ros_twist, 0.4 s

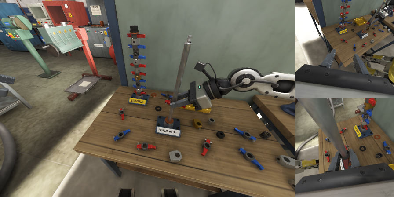R 411 -107 174, 24 73 -64, 95 -32 0, 28. L 337 373 304, 44 -63 -64, -82 -57 0, 56. Base. Head 0 42. Camera 124 0 447, 75 0 -66, 0 -100 0

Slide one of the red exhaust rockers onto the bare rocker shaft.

right_twist: {linear: {x: 0.000, y: 0.001, z: -0.198}, angular: {x: 0.01, y: -0.01, z: 0.24}}
right_gripper: {position: 0.001}
left_twist: {linear: {x: 0.000, y: 0.000, z: 0.000}, angular: {x: 0.00, y: 0.00, z: 0.00}}
left_gripper: {position: 0.056}
cmd_vel: {linear: {x: 0.000, y: 0.000}, angular: {z: 0.000}}
head: {pan: 0.00, tilt: 0.00}
